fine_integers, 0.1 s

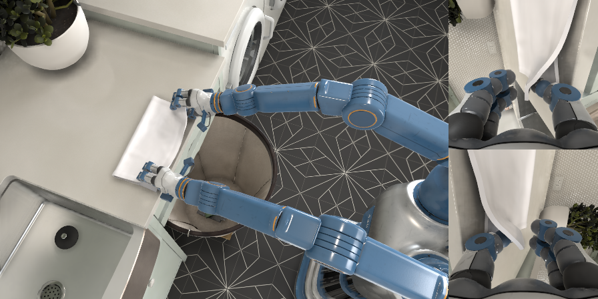R 835 -113 963, 91 18 -37, 37 7 93, 19, tips 0 -22 116, 15 20 117, -15 20 118. L 819 129 964, 92 -7 -38, -37 3 -93, 19, tips 0 22 116, 15 -20 117, -15 -20 117. Camera 467 377 1898, 19 -39 -90, -93 -36 -4
83539,-11300,96259,13604,16538,11186,1899,0,-2164,11592,1493,1975,11736,-1480,2016,11782,81910,12940,96383,-14367,15547,-10457,1882,0,2164,11626,1533,-1971,11710,-1481,-1984,11741

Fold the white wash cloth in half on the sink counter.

83569,-11349,96498,13585,16528,11191,1957,0,-2227,11613,1470,2019,11718,-1472,2013,11776,81927,12976,96610,-14365,15539,-10464,1807,0,2095,11624,1547,-1961,11701,-1486,-2018,11739
